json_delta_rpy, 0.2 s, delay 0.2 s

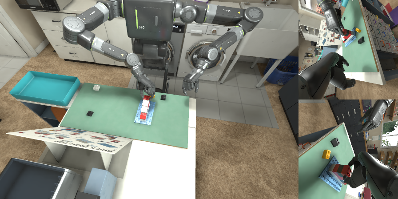R 437 58 90, 59 -2 -81, 3 100 -1, 15, tips 13 26 123, 15 66 125, 7 45 63, -10 43 56, -22 42 50. L 368 302 110, 45 25 -86, -49 87 0, 31, tips 15 -15 125, 15 -79 125, 6 -43 74, -10 -40 66, -22 -39 60. Base. Camera 930 170 781, -57 -11 -81, -18 98 -1

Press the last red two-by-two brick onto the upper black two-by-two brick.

{"right": {"position": {"x": 0.6, "y": 0.1, "z": 2.7}, "grip": 0.16, "thumb": {"thumb_x": -3.7, "thumb_y": -14.1, "thumb_z": 3.1}, "index": {"index_x": -2.0, "index_y": 13.3, "index_z": 3.1}}, "left": {"position": {"x": 0.7, "y": 0.1, "z": -0.3}}}
